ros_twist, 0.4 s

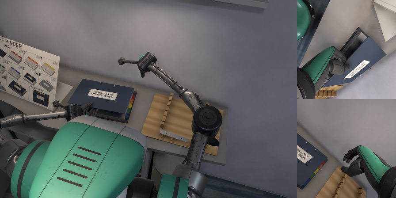R 631 34 1139, 10 3 -99, 97 20 11, 18, tips 15 30 125, 24 63 126, 6 63 125, -10 40 66, -21 39 59. L 531 276 929, 96 -16 -22, 21 -10 97, 0, tips 15 -41 124, 21 -54 126, 4 -53 124, -12 -51 122, -28 -51 109. Base. Camera -248 -171 2050, 62 12 -77, 25 -97 5

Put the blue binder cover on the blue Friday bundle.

right_twist: {linear: {x: 0.000, y: 0.000, z: 0.000}, angular: {x: 0.00, y: 0.00, z: 0.00}}
right_gripper: {position: 0.018}
right_thumb: {thumb_x: 0.000, thumb_y: 0.000, thumb_z: 0.000}
right_index: {index_x: 0.000, index_y: 0.000, index_z: 0.000}
right_middle: {middle_x: 0.000, middle_y: 0.000, middle_z: 0.000}
right_ring: {ring_x: 0.000, ring_y: 0.000, ring_z: 0.000}
right_little: {little_x: 0.000, little_y: 0.000, little_z: 0.000}
left_twist: {linear: {x: -0.001, y: 0.000, z: -0.004}, angular: {x: -0.01, y: 0.12, z: -0.01}}
left_gripper: {position: 0.000}
left_thumb: {thumb_x: 0.000, thumb_y: 0.000, thumb_z: 0.000}
left_index: {index_x: 0.000, index_y: 0.000, index_z: 0.000}
left_middle: {middle_x: 0.000, middle_y: 0.000, middle_z: 0.000}
left_ring: {ring_x: 0.001, ring_y: 0.004, ring_z: 0.000}
left_little: {little_x: 0.002, little_y: 0.004, little_z: -0.002}
cmd_vel: {linear: {x: 0.000, y: 0.000}, angular: {z: 0.000}}
